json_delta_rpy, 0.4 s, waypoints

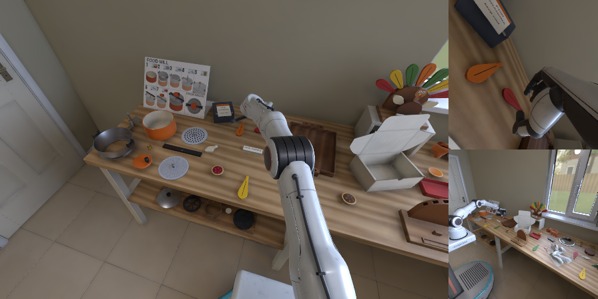R 910 210 874, 17 -42 -89, 97 23 7, 30, tips 23 31 156, 23 102 158, 9 62 106, -14 57 94, -30 55 85. Base. Camera 19 180 1600, 66 19 -72, 28 -96 0

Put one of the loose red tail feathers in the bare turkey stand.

{"arm": {"position": {"x": 14.7, "y": 21.0, "z": -37.2}, "rotation": {"roll": -0.1, "pitch": 0.1, "yaw": 0.0}, "thumb": {"thumb_x": 0.0, "thumb_y": -0.1, "thumb_z": 0.0}, "index": {"index_x": 0.0, "index_y": 0.1, "index_z": 0.0}, "middle": {"middle_x": 0.0, "middle_y": 0.0, "middle_z": 0.1}, "ring": {"ring_x": -0.1, "ring_y": 0.0, "ring_z": 0.3}, "little": {"little_x": 0.2, "little_y": 0.1, "little_z": 0.3}}, "base": {"forward": -0.1, "left": 0.1, "turn_left": 0.0}}
